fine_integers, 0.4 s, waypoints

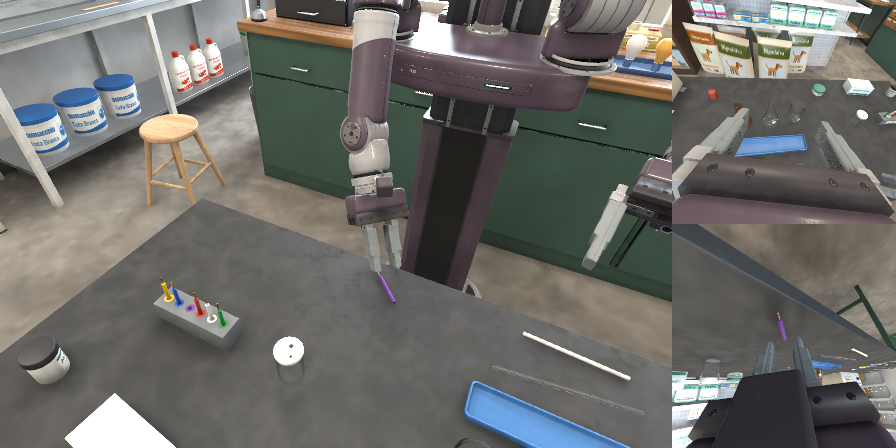R 474 -7 49, 42 41 -81, -72 69 -2, 26. L 560 294 249, 85 -17 -50, -22 -98 -4, 94. Camera 941 133 542, -68 -34 -65, -46 89 1
47359,-696,4914,-10035,23405,2947,2646,56043,29405,24908,26316,-3166,15358,9400

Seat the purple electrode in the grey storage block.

47276,-718,4580,-9749,23411,3234,2646,56017,29414,24890,26313,-3160,15361,9400
